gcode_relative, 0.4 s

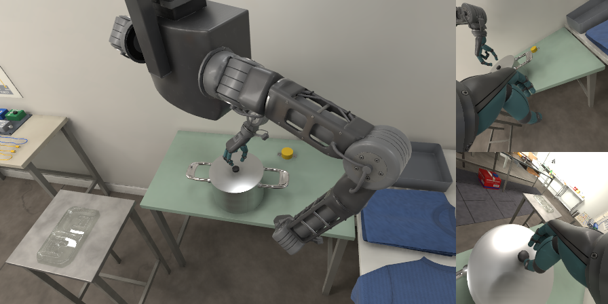R -118 20 227, 2 -1 -100, 87 -50 2, 31, tips 16 27 123, 23 74 125, 6 72 124, -10 41 63. L 36 391 217, 1 2 -100, 71 71 2, 47, tips 15 -16 124, 24 -78 125, 7 -78 125, -10 -41 66. Base. Camera 473 668 1171, -45 -54 -71, -68 72 -11

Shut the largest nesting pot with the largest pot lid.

T1 G91 G1 X-34.7 Y19.2 Z40.0 A0.0 B0.0 C0.0 S46.3
T2 G91 G1 X0.0 Y0.0 Z0.0 A0.0 B0.0 C0.0 S46.9
